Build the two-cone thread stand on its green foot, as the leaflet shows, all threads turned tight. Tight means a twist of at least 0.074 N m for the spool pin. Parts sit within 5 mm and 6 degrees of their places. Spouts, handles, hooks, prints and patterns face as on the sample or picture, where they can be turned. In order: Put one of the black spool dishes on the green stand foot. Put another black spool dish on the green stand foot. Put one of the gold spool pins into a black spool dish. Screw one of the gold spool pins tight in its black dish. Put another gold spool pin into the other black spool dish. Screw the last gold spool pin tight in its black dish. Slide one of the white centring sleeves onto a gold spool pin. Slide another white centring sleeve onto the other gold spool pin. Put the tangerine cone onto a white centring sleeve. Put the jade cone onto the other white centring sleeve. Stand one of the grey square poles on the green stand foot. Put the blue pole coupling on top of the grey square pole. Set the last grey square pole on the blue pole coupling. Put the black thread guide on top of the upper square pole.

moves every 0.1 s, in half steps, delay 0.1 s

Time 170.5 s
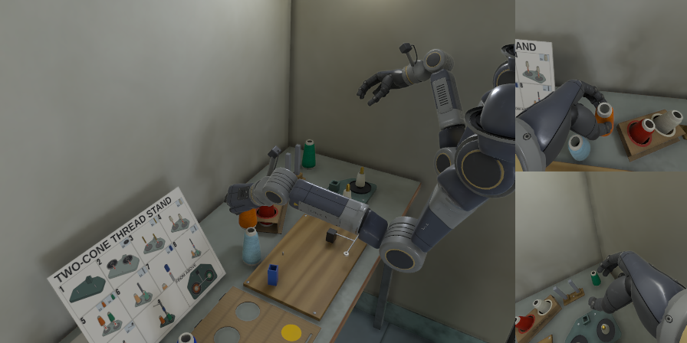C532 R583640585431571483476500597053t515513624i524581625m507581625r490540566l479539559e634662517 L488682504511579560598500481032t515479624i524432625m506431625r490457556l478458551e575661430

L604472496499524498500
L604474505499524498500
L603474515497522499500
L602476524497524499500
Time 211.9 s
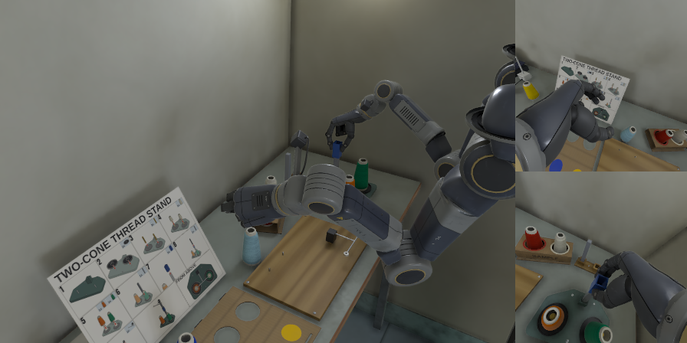C532 R560675569483597481417496556018t516530624i524563625m506563625r490543556l478541551e632663512 L492640441494571571600501508057t515490624i524417626m506417625r490460566l478461559e570662422

hold
Rt502521493i498487496
Rt502525491i498485495m500488495
R503518498t504537482i497479491m499482491
R503522498t504539481i496478490
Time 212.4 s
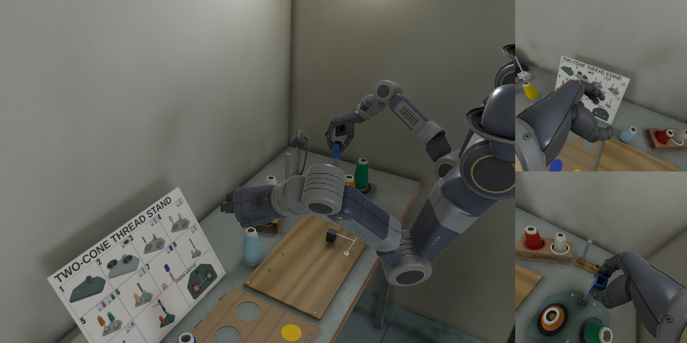C532 R559676569483597481417497556018t516530624i524563625m506563624r490543556l478541551e632663512 L491640441494571571600500508057t515490624i524417626m506417625r490460566l478461559e570662422

R503526498t504539481i496477490m499481491
R503526498499500498500
R506526499t503540480i497478491
hold
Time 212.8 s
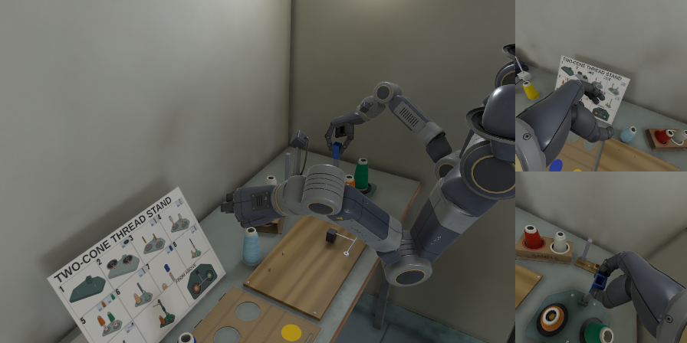C532 R559677569483597482417496556017t518530624i527562625m509562624r490543556l478541551e633663511 L491640441494571571600500508057t515490624i524417626m506417625r490460566l478461559e570662422

hold
R503522498
hold
R504532500
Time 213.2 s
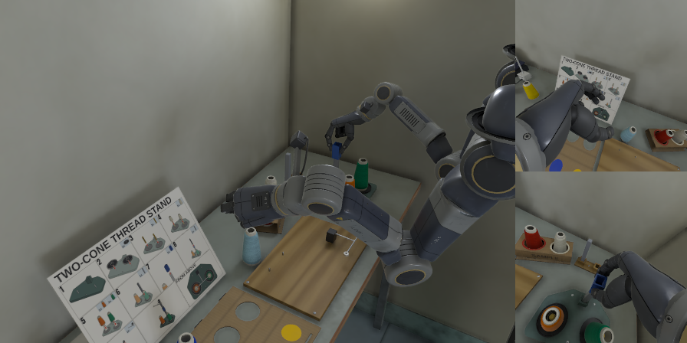C532 R559677569483597482417496556017t517530624i524562625m510562624r490543556l478541551e633663511 L491640441494571571600500508057t515490624i524417626m506417625r490460566l478461559e570662422

R505542497
R505550497
R506556499
R506556499
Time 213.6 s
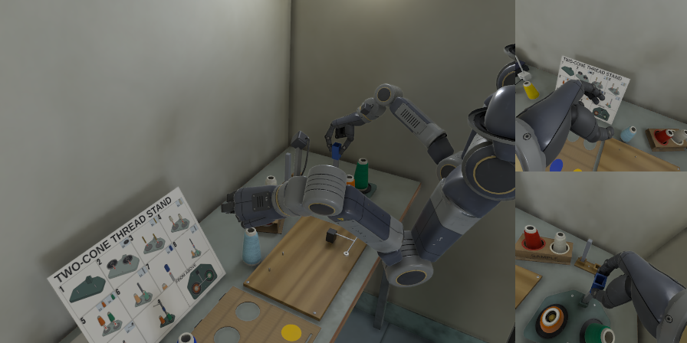C532 R559678569481597483417494556017t518530624i524562625m510562623r490543556l478541551e633663511 L492639440494570571600501508057t515490624i524417626m506417625r490460566l478461559e570662422

L498500508499500498500
hold
R506554499
R506552499t502537482i497480492m495483493
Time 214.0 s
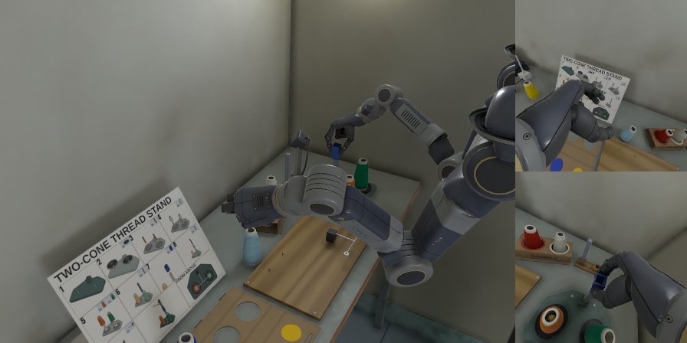C532 R559678569481597483417494556017t518531623i524562625m510562623r490543556l478541551e633664511 L492639440494570571600500508057t515490624i524417626m506417625r490460566l478461559e570662423

R506542499t502533486i497482494m496485495
R505528497t501530488i497484494m497486495
R503516498t501528490i497485495m499487496
R503506498t501526490i498485495m498488496
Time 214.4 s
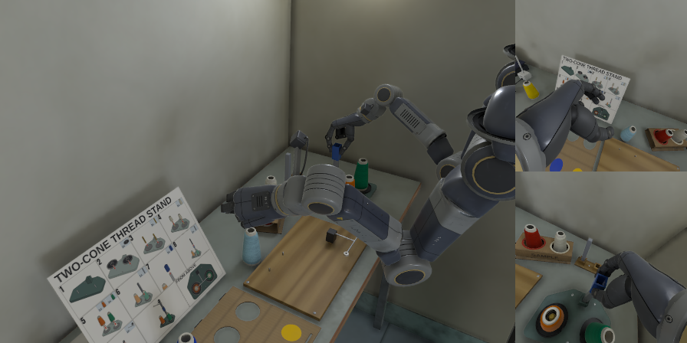C532 R559678569482597482417495556017t517530624i523563625m507563624r490543556l478541551e633664511 L491640441494571571600500508057t515490624i524417626m506417625r490460566l478461559e570662423

R506504499t502525491i498486496
Ri498487496m499489496
Rt502524492
hold
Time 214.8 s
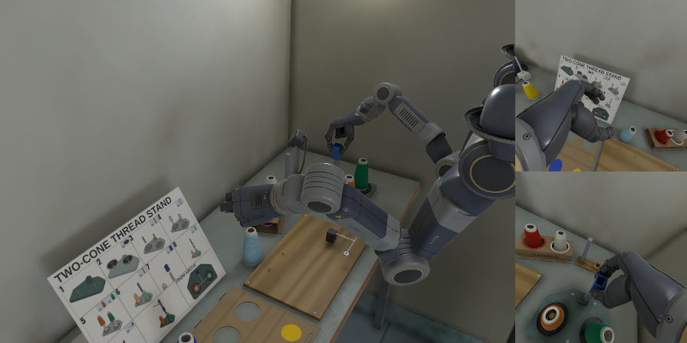C532 R560678569483597481417497556018t516530624i523563626m506563624r490543556l478541551e633664511 L491640441494571570600500508057t515490624i524417626m506417625r490460566l478461559e570662423

R503506498t502528489i498485494m499487495
R504506500496500500500t504539481i497479492m499482492
R505504501494500501500t505540480i497479491m499481491
R505504504490498503500
R505504504489498504500i498478491
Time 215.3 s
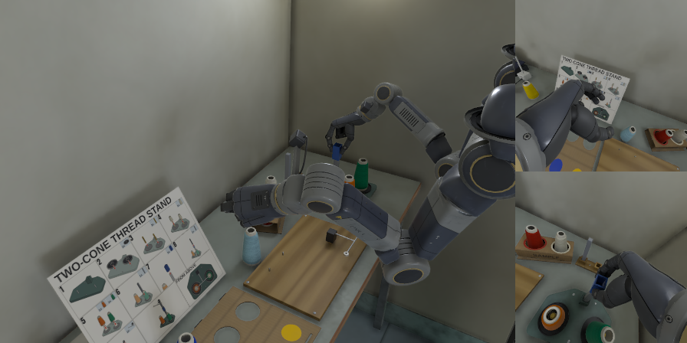C532 R560678569483596479417497556017t516530624i522562625m507563624r490543556l478541551e633663511 L491639441494571570600500508057t515490624i524417626m506417625r490460566l478461559e570662423

R504510502490500503500
R504516502494500501500
R503522501
R503530498
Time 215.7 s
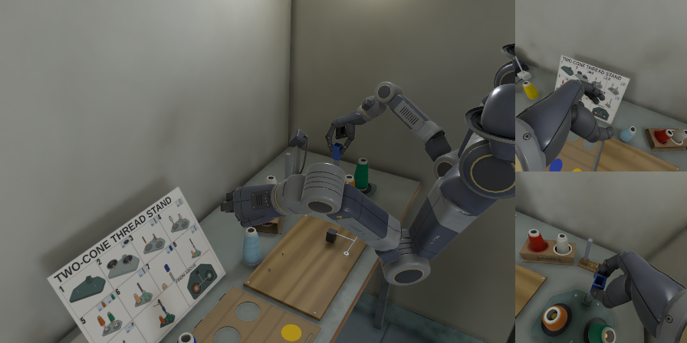C532 R560678570480594474417498555017t517530624i525562625m508562624r490543556l478541551e632663513 L492639441494571570600500508057t515490624i524417626m506417625r490460566l478461559e570662423

R503536498
R503542498
R503546498
R503546498
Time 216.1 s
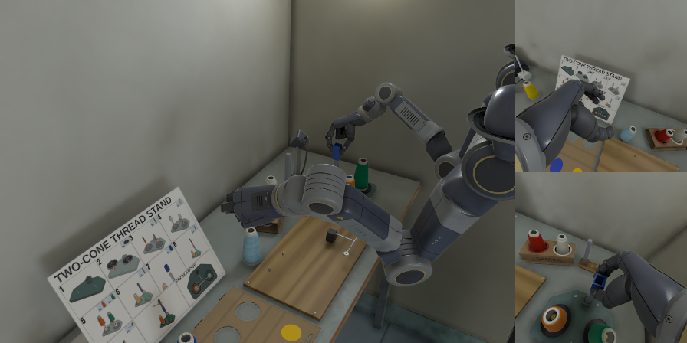C532 R560678570479594474417496555017t518530624i526562625m508562623r490543556l478541551e632663513 L492639441494571571600500508057t515490624i524417626m506417625r490460566l478461559e570661423

R503544498
hold
hold
hold
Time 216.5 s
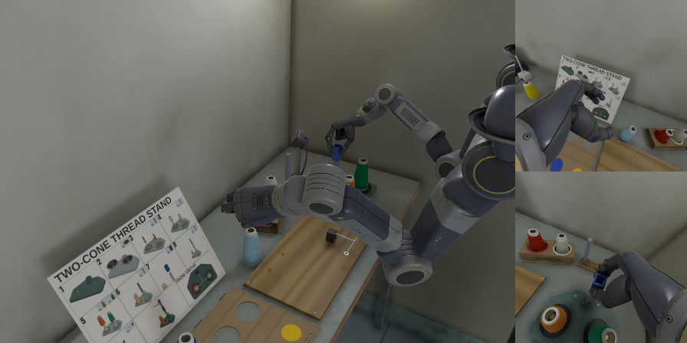C532 R560679570479594474417496555017t519530624i526562625m508562623r490543556l478541551e632663513 L492639441494571571600500508057t515490624i524417626m506417625r490460566l478461559e570662423

R504548495496498498500
R504554495495498499500
R505558497494498497500
R505558497494498497500
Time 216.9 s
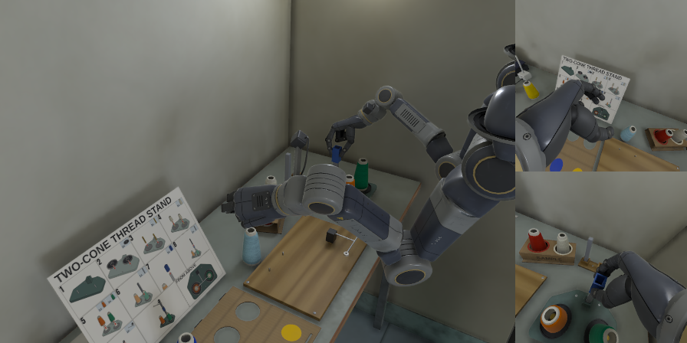C532 R560681570478593472416496555017t519530624i526562625m508562623r490543556l478541551e633663512 L492639441494571571600500508057t515490624i524417626m506417625r490460566l478461559e570662423

hold
R506552494
hold
hold
R504556495
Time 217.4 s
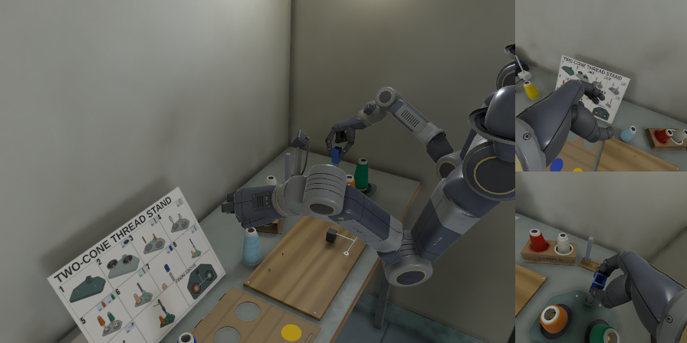C532 R560682570476593471416495554017t520530624i526562625m508562623r490543556l478541551e633663512 L492639440494570571600500508057t515490624i524417626m506417625r490460566l478461559e570662423

R504560495
hold
R504560495
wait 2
R504548495496496493500t500535484i495481493m497485494
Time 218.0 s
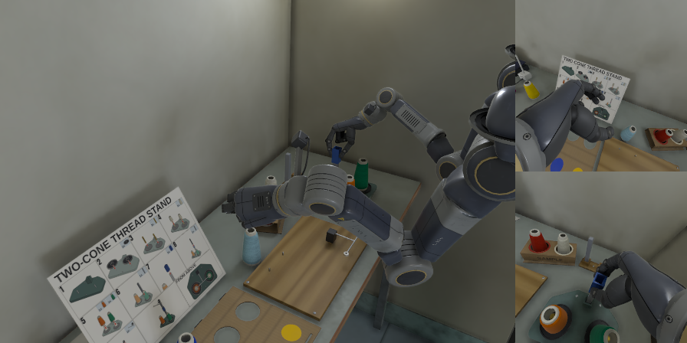C532 R560682570476593472416495554017t520531623i526562625m509562623r490543556l478541551e633663512 L492639440494570571600500508057t515490624i524417626m506417625r490460566l478461559e570662423

R504534495496492493500t499532487i495483494m497487495
R502522496496492493500t499529489i495484495m497488496
R502512496497492495500t499527490i496485495
R504510495t499526490i498486495m499489496
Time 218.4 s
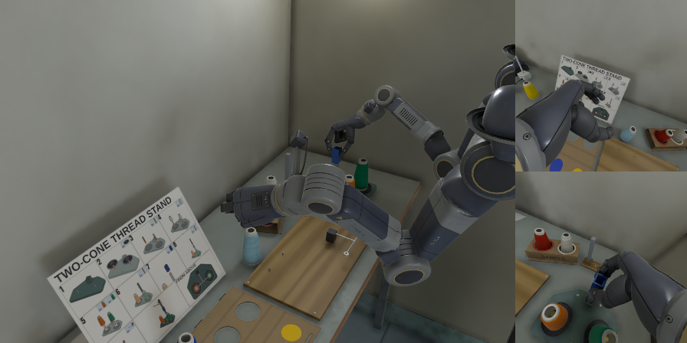C532 R560681570479593469413497550017t519530624i524563626m506562624r490543556l478541551e632663514 L491640441494571571600500508057t515490624i524417626m506417625r490460566l478461559e570662423

Rt499525491m500490496
Ri498487496m500491497
Rt499524492i498487496
R505510497t499518495i499490497m499493498
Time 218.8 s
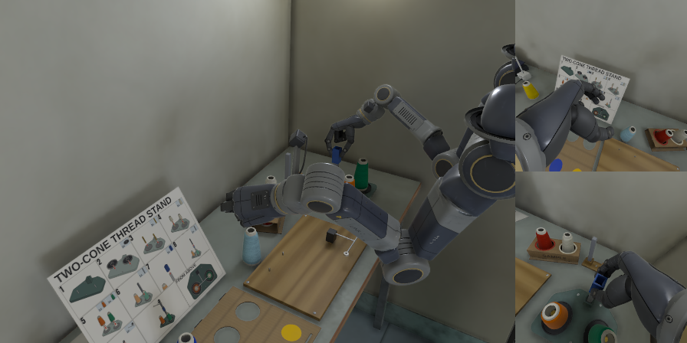C532 R560681570480593469413497549018t518530624i524563626m507562624r490543556l478541551e632662514 L491639441494571570600500508057t515490624i524417626m506417625r490460566l478461559e570662423

R505506497t500506498i500496499m500497499
R505500497t500499500i500501500m500501500
Rt500498500i500502500m500502500
R502500496t500497500i500503500m500503500
Rt500496500i500504500m500504500
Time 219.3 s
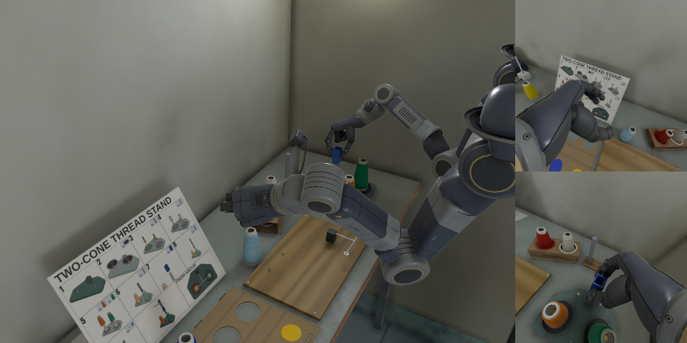C532 R560681570480593468413498549022t519527624i524565626m507563624r490543556l478541551e632662514 L491640442494571570600500508057t515490624i524417626m506417625r490460566l478461559e570662423

R503494498t498490500i500511500m500512501r500498504l500500503
R502474499m500510501r500499504l500499503
R500454500t497495500r500498507l501498506
R500444500
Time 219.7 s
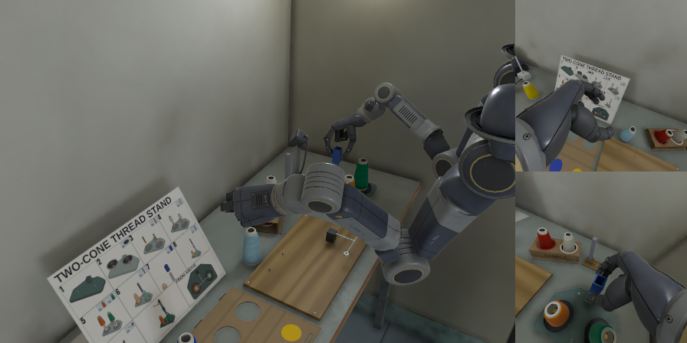C532 R560679570481593468413498549040t517519624i524575626m507574625r490541559l478541553e632662515 L491639441494571570600500508057t515490624i524417626m506417625r490460566l478461559e570662423

R502446499r500500503l500500503
R502466499i499500500r500500502l500500502
Rr500500502
hold
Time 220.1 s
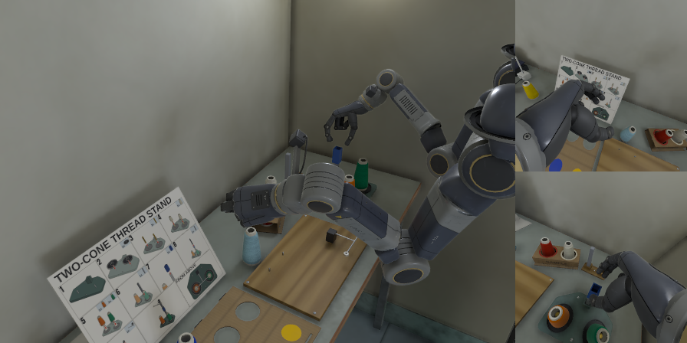C532 R560669570481593469413498549043t515518624i524577626m507575625r490541564l478540558e629660518 L491639441494571570600500508057t515490624i524417626m506417625r490460566l478461559e570662423

Rr500500501l501500501 L502500499
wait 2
Rt499499500i500501500
Rt500493501i499508501m499492497
Rt500482501i496519501m498477480
Rt500475499i495522499m499471461
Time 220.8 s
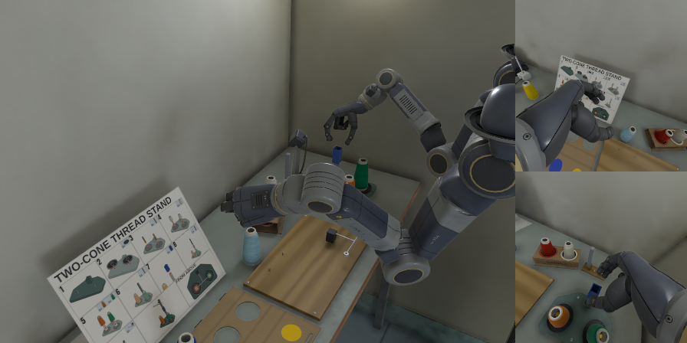C532 R560669570481593468413498549046t515516625i523579626m507573624r490541566l479539560e629660518 L491640441494571570600500508057t515490624i524417626m506417625r490460566l478461559e570662423

Rt500478498i494519497m501480457
Ri495511497m501492476
Rm501497491
Rm500500496
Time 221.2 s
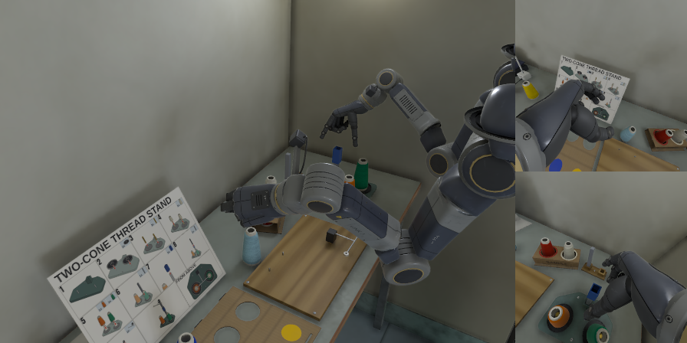C532 R560669570481593468413498549070t515489623i516605624m506544579r490541566l479539560e629660518 L491640441494571570600500508057t515490624i524417626m506417625r490460566l478461559e570662423

hold
R491492501t500513501i500492502
R472482504498502501500t500516501i500488502m500500499
R449482511497502502500t500514501i500488501
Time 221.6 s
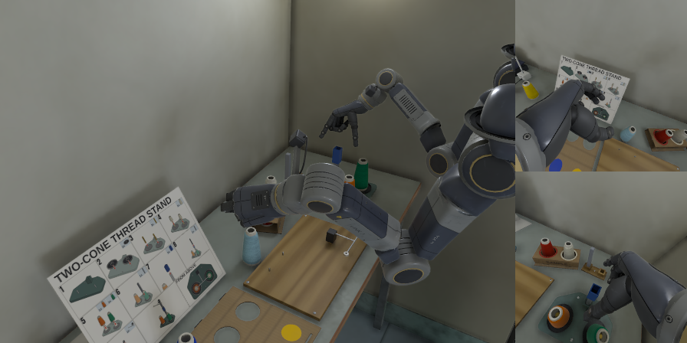C532 R559668570481593468413498549067t515491624i515604624m506544575r490541566l479539560e629660519 L491640441494571570600500508057t515490624i524417626m506417625r490460566l478461559e570662423

R424494516494504501500t500512500i500488500
R409508518495504503500t500514500i500489500
R407518519493504504500t500512500i500489500
R412526519493506504500t500504500i500489500
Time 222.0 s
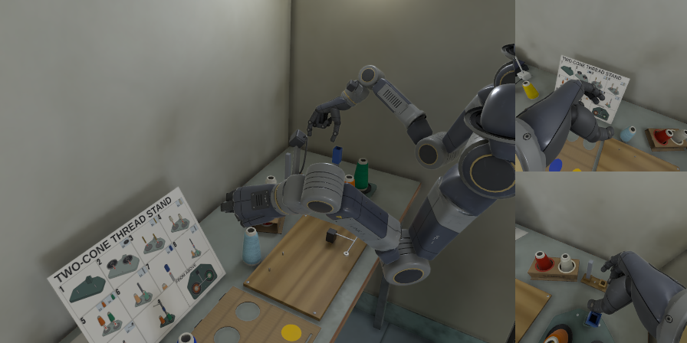C532 R544667573479591465414499550039t515511624i515586626m506544574r490541566l479539560e621654524 L491640442494571570600500508057t515490624i524417626m506417625r490460566l478461559e570662423

R413534518496506505500t500502500i500495500
R429538513498504504500t500502500i500496500
R452538509498504504500
R475528505t500504499i500493499m500500499
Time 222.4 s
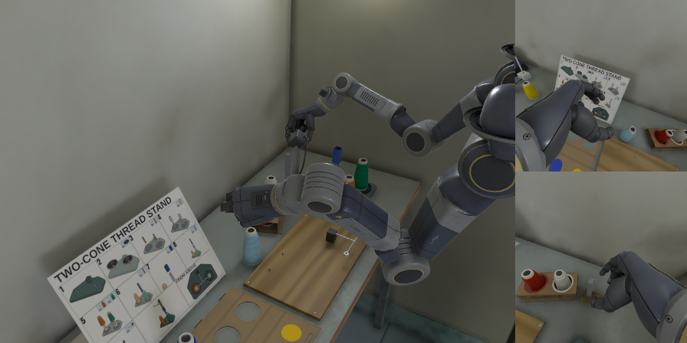C532 R525674577476589461415500553029t515517625i515577626m506543574r490541566l479539560e612647529 L491640441494571570600500508057t515490624i524417626m506417625r490460566l478461559e570662423

R493512500t500501500i500499500m501500500
Rm500500501
R503500498m500500501
hold
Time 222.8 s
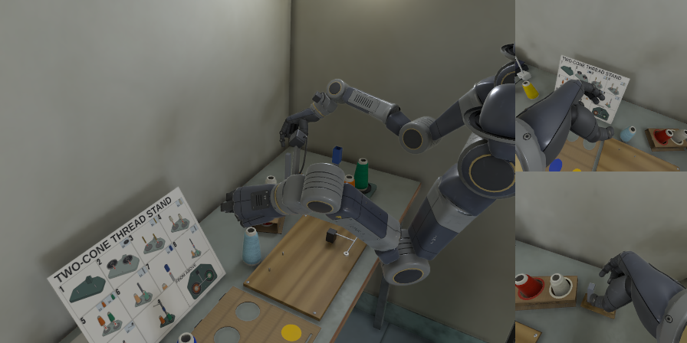C532 R522678578475588461416500554025t515519624i515575625m507543574r490541566l479539560e610646529 L491640441494571570600500508057t515490624i524417626m506417625r490460566l478461559e570662422

hold
R500508496t500505500i500495500
R495518491500498500500t500506500
R492526486500496500500i500494500
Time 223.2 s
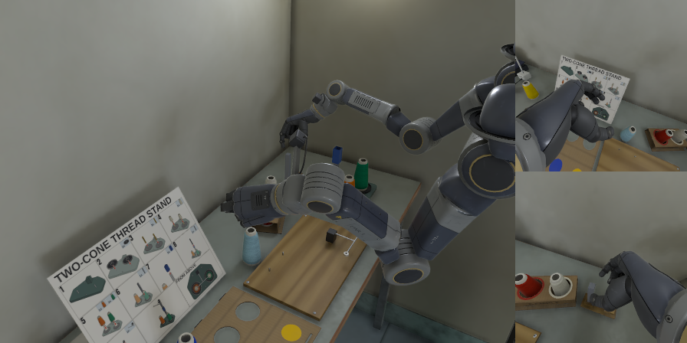C532 R522680577475589461416500554022t515521625i515573626m506543575r490541566l479539560e611646529 L491640441494571570600500508057t515490624i524417626m506417625r490460566l478461559e570662422

R492530486500496500500t500505500i500494500
R496532489t500504500i500494500
R499530494t500504500i500494500
R501524497t500505500i500494500
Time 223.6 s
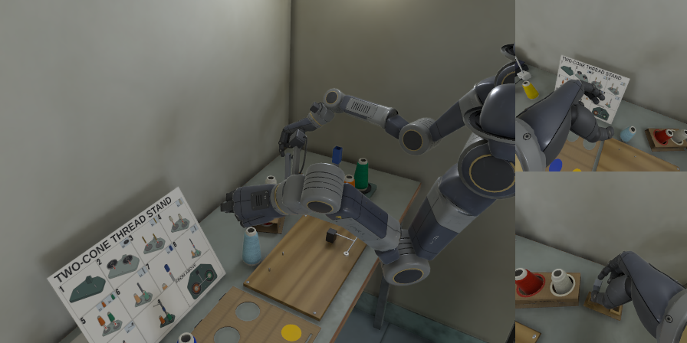C532 R520686575476589460415500552013t515527625i515566626m506543575r490541566l479539560e610646528 L491640441494571570600500508057t515490624i524417626m506417625r490460566l478461559e570662423

R502516499t500505500i501494500
Rt500505500i501494500
R503500498t500505500i501494500
Rt500501499i500497499
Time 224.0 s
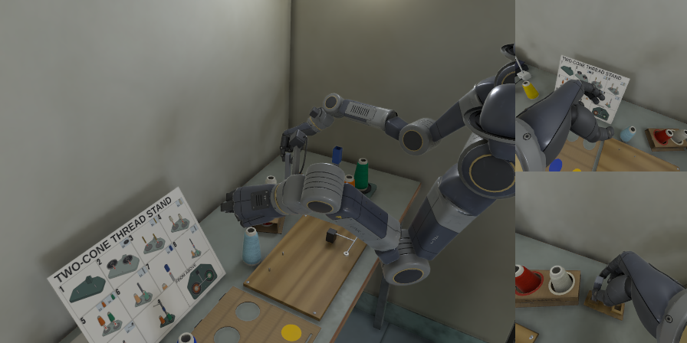C532 R520689575475588460415500552005t515532625i516559626m506543575r490541566l479539560e610646528 L491640441494571570600500508057t515490624i524417626m506417625r490460566l478461559e570662423

Rt501511496i502488495m500500498r500500499l500500499
Rt502522491i504479490m500500497r500500497l500500497
Rt503529488i505474487m500500497
Rt503527489i501474487m500500497r500500497l501501497
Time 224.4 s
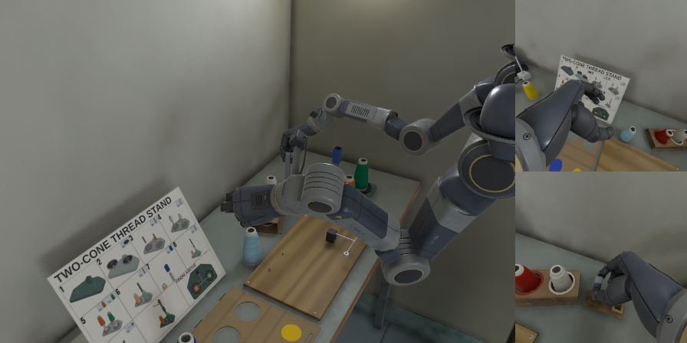C532 R520690575476589460415500552002t517533624i523557625m506543572r490541564l479539558e610646528 L491640441494571570600500508057t515490624i524417626m506417625r490460566l478461559e570662422

R501494497m500500497r500500497
R501486497t505527489m500500497l501501498
R502474499m500500497r500500497l500500498
R502464499
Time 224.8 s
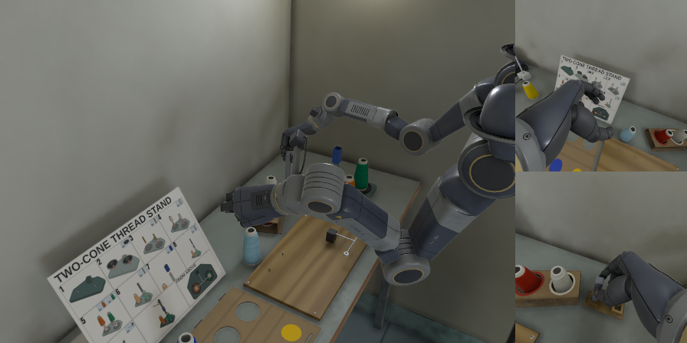C532 R520688575476589460415500552002t514533624i516557625m506544569r490541561l479540555e610646528 L491640441494571570600500508057t515490624i524417626m506417625r490460566l478461559e570662423

R502456499m500500497r500501497l500500498
R502452499
R502454499t506527489m500500497r500501498l500501498
R502464499
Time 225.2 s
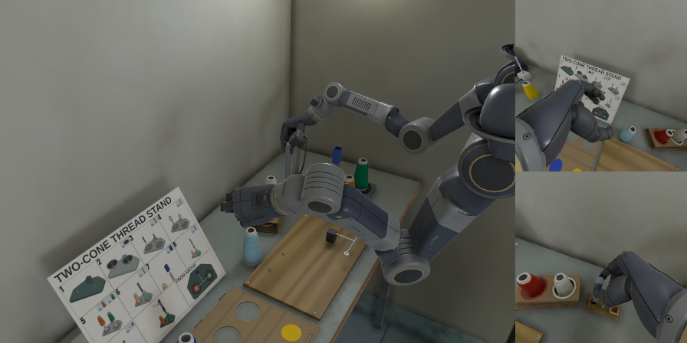C532 R520679575475589461415499552002t514533624i516557625m507544565r490541557l478540552e610646528 L491640441494571570600500508057t515490624i524417626m506417625r490460566l478461559e570662422

R502474499
R502486499m500501498r500501499l500501499
hold
R503498498
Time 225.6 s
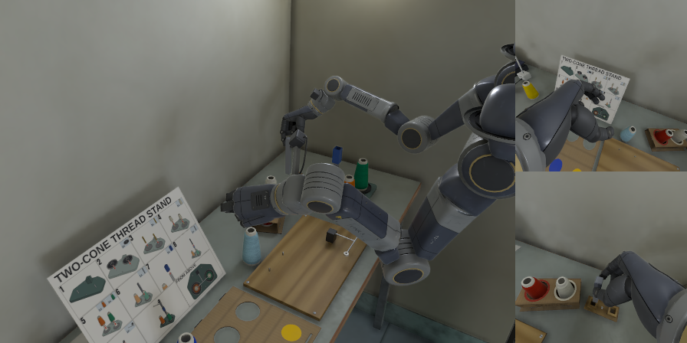C532 R520675575476589461415500552003t515533624i516557625m507544563r490542556l478542551e609645529 L491640441494571570600500508057t515490624i524417626m506417625r490460566l478461559e570662422

hold
hold
R514474496
R529450495
R549434493498502501500
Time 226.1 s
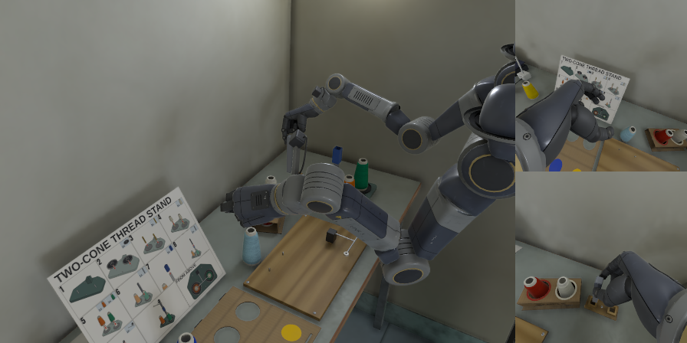C532 R522671575475589461415499552003t515533624i516557625m507545562r490542556l478542551e610645529 L491640442494571570600500508057t515490624i524417626m506417625r490460566l478461559e570662422

R567430492
R577428490497502499500
R581430488497502499500
R584434489497502499500
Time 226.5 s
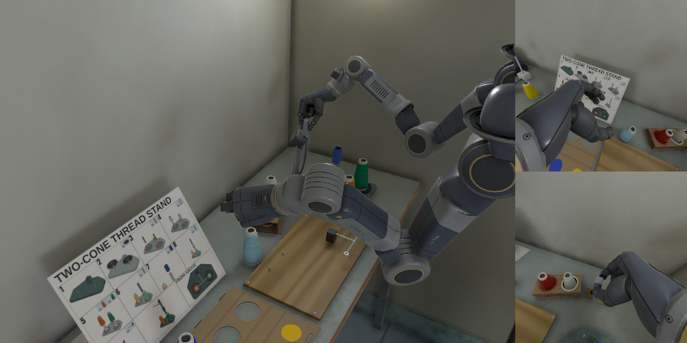C532 R536656573474588460416500554003t515533624i516557625m507545562r490542556l478542551e614649528 L491640441494571570600500508057t515490624i524417626m506417625r490460566l478461559e570662422

R586438490496502500500
R582446490496502500500
R575460489497502499500
R558480492
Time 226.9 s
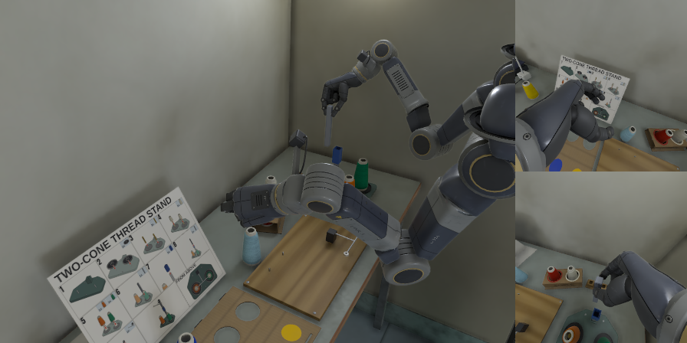C532 R555643570473587459417500556003t515533624i516557625m507545562r490542556l478542551e619651529 L491640441494571570600500508057t515490624i524417626m506417625r490460566l478461559e570662423

R538498494
R519504496498500501500t506528488i504475488r499501500
R506500499
hold
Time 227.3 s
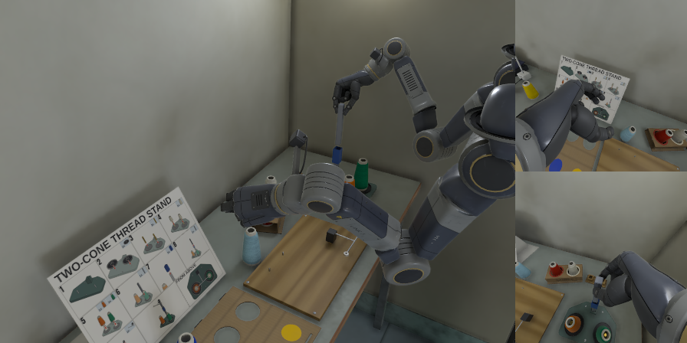C532 R560643570472587459417500556002t515533624i517557625m507545562r490543556l478542551e621653528 L491640442494571570600500508057t515490624i524417626m506417625r490460566l478461559e570662423

hold
R502504499502502499500
R503510501502504499500
R504516500502504499500
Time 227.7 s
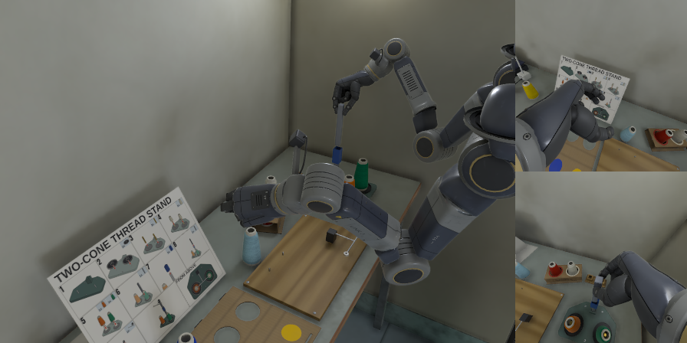C532 R560644570472587460418501557002t516534624i518557625m507545562r489543556l478542551e621653528 L491640442494571570600500508057t515490624i524417626m506417625r490460566l478461559e570662423

R503518498
R502518499502502499500
R502516499
R501512497t506527489
